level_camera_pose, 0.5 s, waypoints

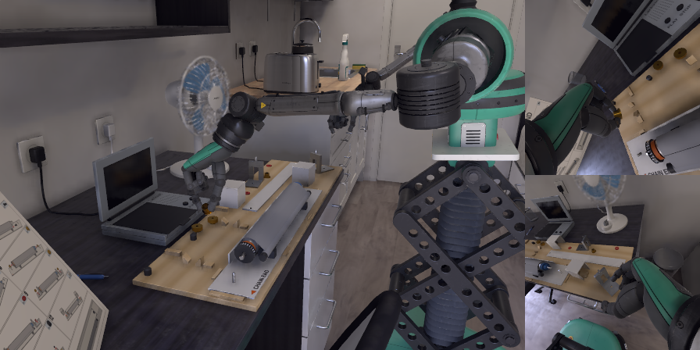R 274 359 1517, -11 71 -69, -93 18 33, 28, tips 15 17 124, 16 77 126, 6 44 74, -10 41 66, -21 39 60. L -118 364 858, 2 97 -25, 95 -10 -30, 3, tips 15 -34 124, 16 -60 125, 7 -45 63, -10 -43 56, -22 -42 51. Base. Camera 511, 0 33 94, 100 0 0
R568590629489571431407518533028t500500500i500500500m500500500r500500500l500500500 L470591464502597475595490470003t500500500i500500500m500500500r500500500l500500500 B500500500

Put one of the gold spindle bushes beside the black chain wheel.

L478595449518598510594486469000t501490496i501510497r500499500l501501500
